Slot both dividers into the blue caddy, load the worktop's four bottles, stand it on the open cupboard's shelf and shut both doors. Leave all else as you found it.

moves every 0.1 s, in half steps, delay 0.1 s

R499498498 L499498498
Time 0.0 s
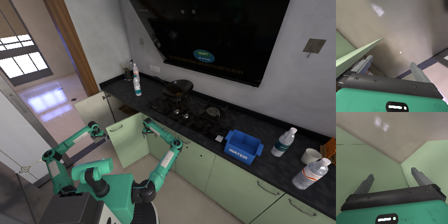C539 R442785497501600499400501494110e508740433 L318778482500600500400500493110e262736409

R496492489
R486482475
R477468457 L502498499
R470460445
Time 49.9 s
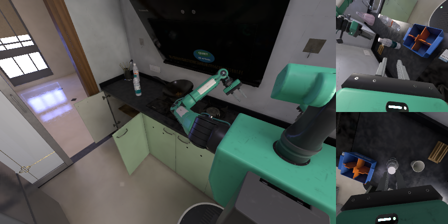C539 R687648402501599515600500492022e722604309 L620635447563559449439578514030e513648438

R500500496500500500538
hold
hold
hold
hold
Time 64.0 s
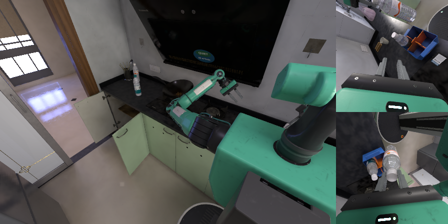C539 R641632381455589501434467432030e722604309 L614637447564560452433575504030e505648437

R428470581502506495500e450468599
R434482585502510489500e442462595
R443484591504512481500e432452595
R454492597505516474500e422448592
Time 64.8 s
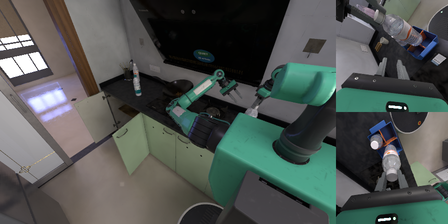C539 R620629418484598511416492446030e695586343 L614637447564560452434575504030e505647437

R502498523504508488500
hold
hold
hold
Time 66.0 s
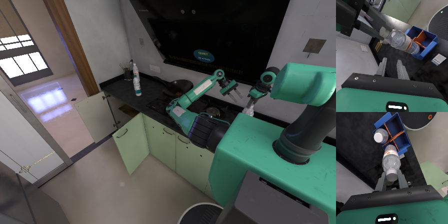C539 R620636424493599513413500450030e688586349 L614636447564560452434575504030e505647437

R496524489
R500538494e501518504
R502560499e502532506
R504578500e503546507
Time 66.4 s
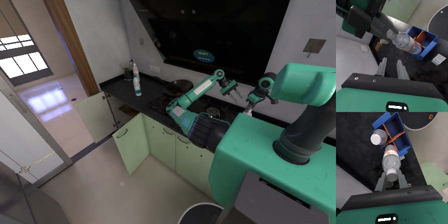C539 R620645424493599513413500450030e689590349 L614636447564560452434575504030e505647437

R504586499e501548508
R503578497e500544506
R500560496e500536504
R499538496e496524506
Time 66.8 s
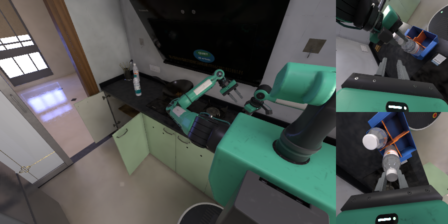C539 R620663424492599513413500450030e690599350 L614637447564560452434575504030e505647437

R499514496
R500500496
hold
hold
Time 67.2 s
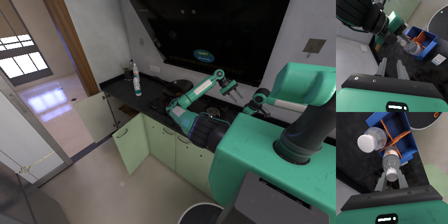C539 R620664424492599514414500450030e690600350 L614636447564560452434575504030e505647437

R501504497500500500528 L501498497500500500520
hold
hold
hold
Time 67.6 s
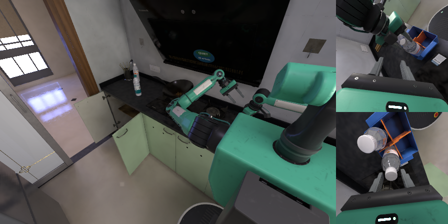C539 R620665424492599513414500450058e690601350 L614636447564560452434575504050e505647437

R499494496 L503500497498498501500
R500470496 L522510500492486497500
R502444495 L545524504484470493500
R511420496503500503500 L568540510477456490500
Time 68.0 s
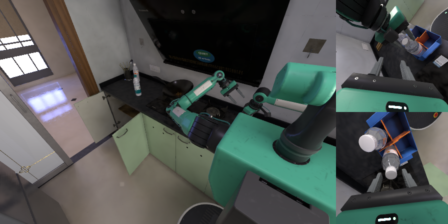C539 R620662424492599514414500450058e690600350 L617638448568557454435576497050e505648436

R523412498510500509500e528466472 L581550516472446489500
R549436511522502524500 L581554520470440488500
R573466523533504535500 L573554521470438490500
R587486526539504541500 L559556526469436491500
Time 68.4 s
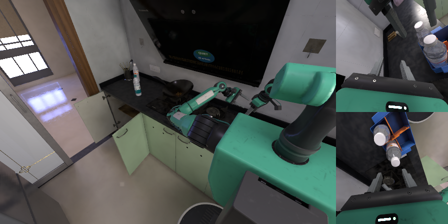C539 R627647426482595524413496450058e696595344 L632649452586544474449576459050e506658431

R585490525541504540500 L548558531467436493500e505546468
R578496519543506539500 L528560534464436495500
R571500511544508537500 L514562535460438496500
R572504504547512533500e543590406 L501564536457438499500
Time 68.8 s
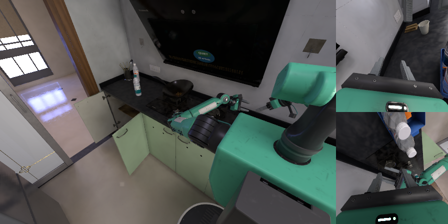C539 R646646431457572554414485451058e715615321 L641663460593537508483559421050e507669423

R570508499546514531500e533586408 L494564534453438501500e527566449
R565514492546516530500 L477564530447440501500
R561522485546518530500 L461568526440442500500
R553526477546522530500 L443566520435446497500
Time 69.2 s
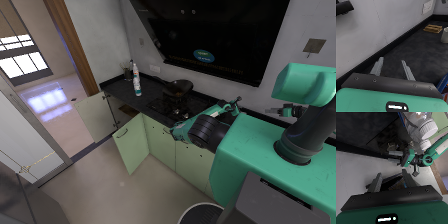C539 R659649431452545575413482455058e720629306 L638675466586543528515531406050e510679415

R548532469546526530500 L433566509429452493500
R541540461542528531500 L427560494424460486500
R533544457537530531500e457618422 L425554484424466482500
R518542459529528530500e428640431 L437540475436474480500
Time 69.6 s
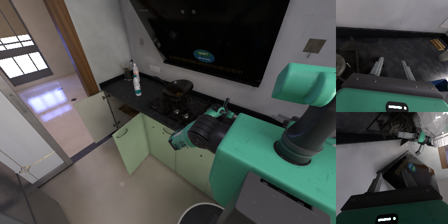C539 R669656424462510592410475465058e719648287 L625689467580553529545479413050e508688403

R506540461522522528500e411640440 L449528473450482481500
R505536464517522528500e403624448 L455520472456486481500
R503544458515524533500 L457520465456486476500
R496550450513524540500 L457518455454486470500e475524424
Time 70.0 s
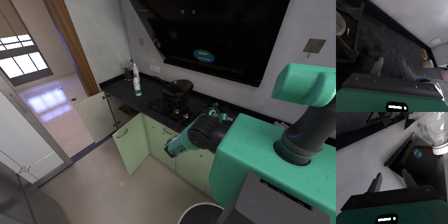C539 R672666415481488597411459477058e697681270 L613695460585548520549439438050e499693389

R491560443509526546500 L456514442452486465500e477528406
R484566437506526555500 L456510431451484457500
R474574433501522564500 L456510420450484453500
R461576433496514572500 L460506413451482450500
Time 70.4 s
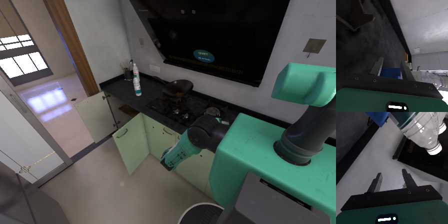C539 R669679402504482598430429490058e663700256 L604698446595527516531410470050e494698366

R450576438493506576500 L466502412455482451500
R441570446487492578500e362514454 L472500423464484456500e525512360
R434562452486482574500e392502460 L480500441474488467500
R441550463488480564500e427496466 L490500469486494482500
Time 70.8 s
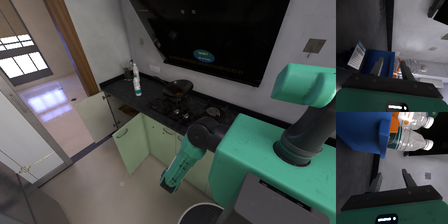C539 R659692391509493599471405496058e640704248 L598699432597504522505400496050e496700343

R453536473491484549500e460494475 L496498491495498493500
R475518486495490526500
R492506495
hold
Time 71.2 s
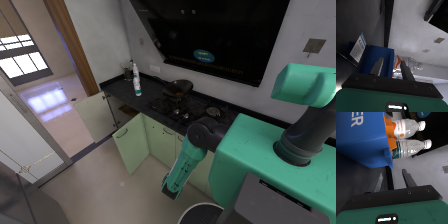C539 R651699387501500600500400500058e630703242 L597699429597500524500400500050e498700335

R499498498500500500500
hold
hold
hold
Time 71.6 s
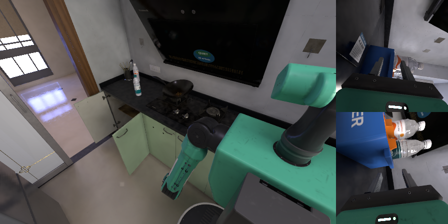C539 R651699387501500600500400500058e629703242 L597699429597500524500400500050e498700335

hold
L501500497
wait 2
L502498499
R499498509500502500500 L511496502
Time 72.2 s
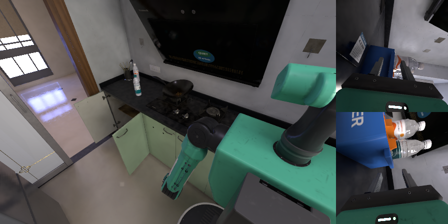C539 R651699387501500600500400500058e629703242 L597699429597500524500400500050e498700335

R500498522 L523494508
R501498536501504502500 L535494512
R503498542 L542496514500502500500
R501498542 L545498511
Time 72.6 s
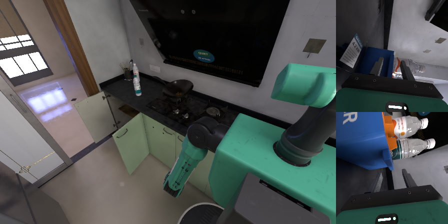C539 R652699393503500600501400500058e625705250 L604699432597500523500400500050e502702340

R500498539 L542496509
R500498532 L534498506
R500498523 L527498504
R501498513 L515498501
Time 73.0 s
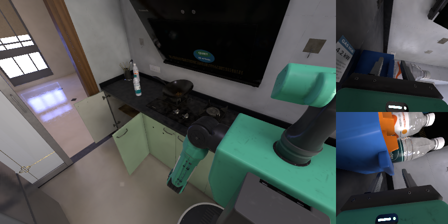C539 R652699400503500600500400500058e624706257 L611699434597500523500400500050e505703344

R499498503
hold
hold
R499498498500500500460 L499498498500500500460
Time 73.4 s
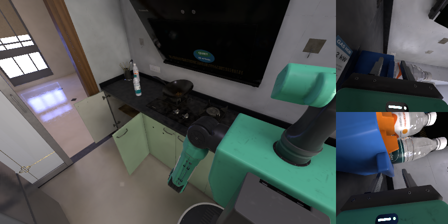C539 R652699401503500600501400500058e623706259 L613698434597500523500400500050e507704345

R499498498500500500460 L499498498500500500460
R501498497500500500460 L499498498500500500460
R501498497502500499473
hold
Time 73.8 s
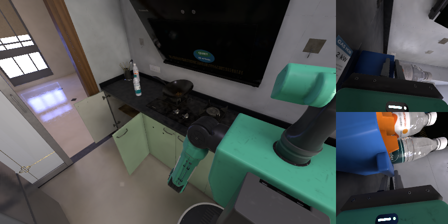C539 R652699401503500600500400500014e623706259 L613699434597500523500400500014e507704345

hold
R501496497 L499494498
R501484497 L499484498
R499470498 L499468498
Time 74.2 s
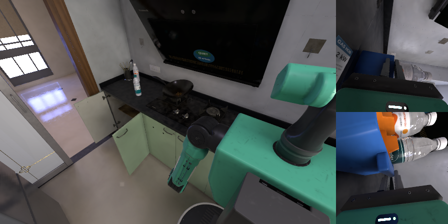C539 R652699401503500600500400500014e623706259 L613698434597500523500400500014e506704345

R499452496 L499452498
R497442497 L497444497e494498513
R499438496 L497440497e496498512
R500438496 L499438496e495498515
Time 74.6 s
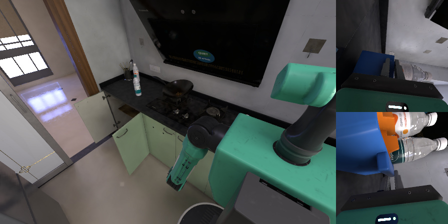C539 R652689401503501600500400501014e614706263 L612688434597500523500400500014e505703347

R502438495503500501500 L502438493500498500500e493498516
R506444489502496499500 L502444484499494498500e498500501
R521476471502490499500 L509478456499488498500e507502450
R537516447503486501500e587508436 L521516427500484500500
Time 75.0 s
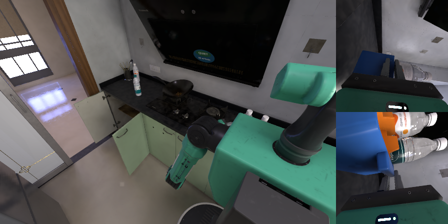C539 R653679400500501600500400501014e611705267 L613679432597500525500400500014e504703349

R548538426503494501500 L540536416500492500500
R550542419502506499500 L551538422499504498500
R541536428500512500500 L549536443499512498500
R530530444500512500500 L540530459497514499500
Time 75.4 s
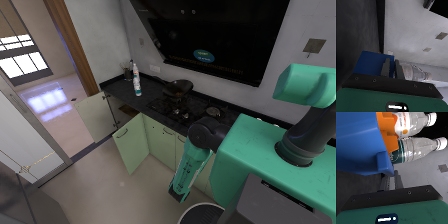C539 R663688384499500600500400500014e626704247 L623687415596500528500400499014e508703332

R517516466500508500500 L523514476
hold
R501496497
hold
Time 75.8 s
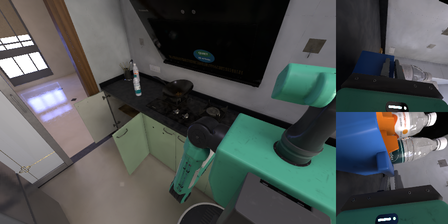C539 R665690380502500600500400500014e626703242 L626690413597500525500400500014e509703332

L497496499
B499502500
B498505499
B496509498
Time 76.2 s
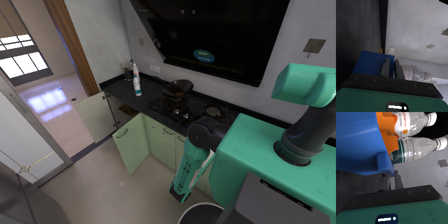C539 R665690380502500600500400500014e626703242 L626690413597500525500400500014e509703332

B494513498
B492517498
B491520497
B490524496
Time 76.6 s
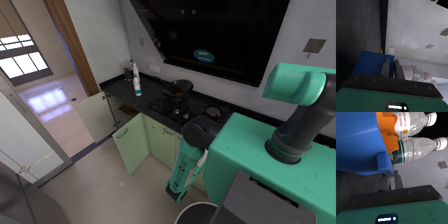C539 R658690381503500600500400500014e618703244 L619690414597500524500400500014e501703335

B488528495
B486532495
B485535495
B483538494
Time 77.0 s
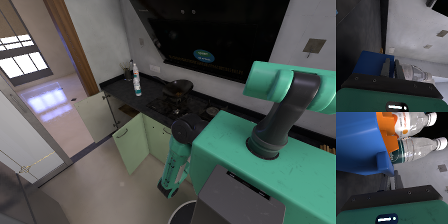C539 R648690383504500600500400500014e608703246 L609690417597500523500400500014e492703338

B482541493
B480545493
B479548493
B478550492
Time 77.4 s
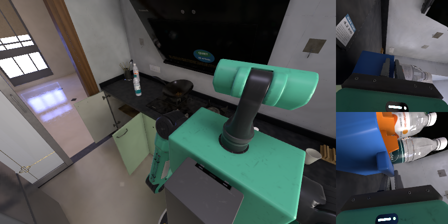C539 R629690387506500600500400500014e584703251 L591690422598500521500400500014e470703346

B477553491
B476556491
B475558491
B474560491
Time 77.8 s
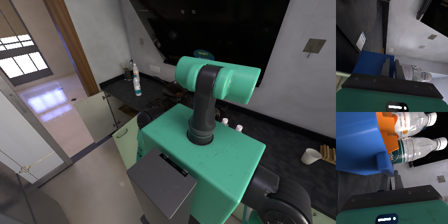C539 R607690393509500600500400500014e558703258 L570690428598500518500400500014e447703356

B473563490
B472565490
B471566489
B470568489
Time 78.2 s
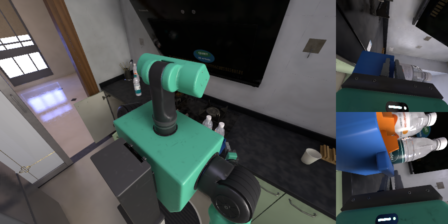C539 R582690400512500599500400500014e529703266 L546690436599500515500400500014e421703367

B470569489
B470570489
B470571489
B469572489
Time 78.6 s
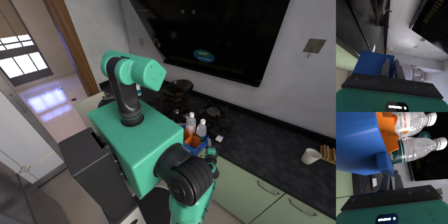C539 R558690407514500599500400500014e506703273 L523690444599500512500400500014e400703377

B468573488
B468573488
B469573488
B469573489
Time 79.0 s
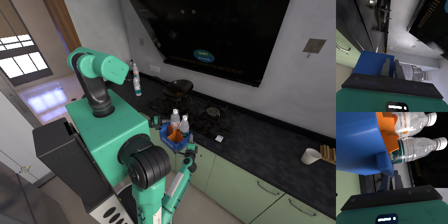C539 R526690417518500598500400500014e465703288 L493689456600500509500400500014e364703396

L497496499500502500500 B469573489
B469572489
B469571489
B469570489
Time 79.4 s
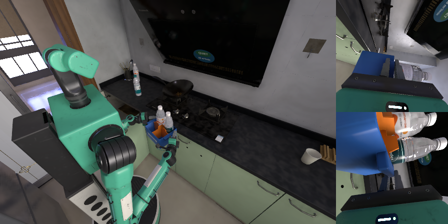C539 R499690428521500598500400500014e433703300 L466690468600500505500400500014e336703412

B470569489
B471568489
B471567489
B472565489
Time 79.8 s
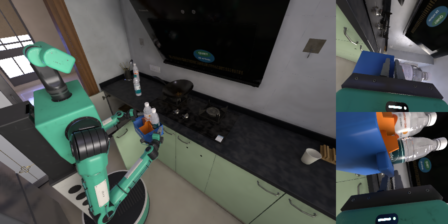C539 R473690439524500597500400500014e404703313 L442690479600500502500400500014e310703427

B473563490
B474561491
B474558491
B475556491
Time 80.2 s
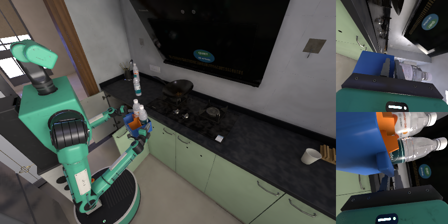C539 R450690449527500596500400500014e377703325 L420690490600500499500400500014e287703442

B477554491
B478551492
B479548493
B480545493
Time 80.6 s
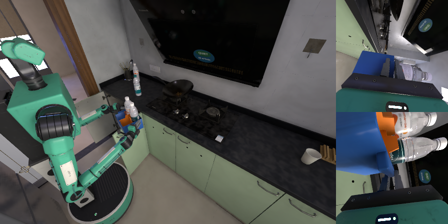C539 R433690457529500596500400500014e360703334 L404690499600500497500400500014e272703452

B482542493
B483538494
B485535495
B486532495
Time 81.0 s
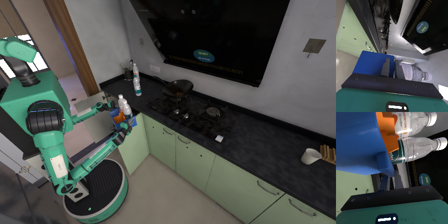C539 R417690465531500595500400500014e339703345 L389690508600500495500400500014e253703466

B488528495
B489524496
L499496496 B491521497
B492517497
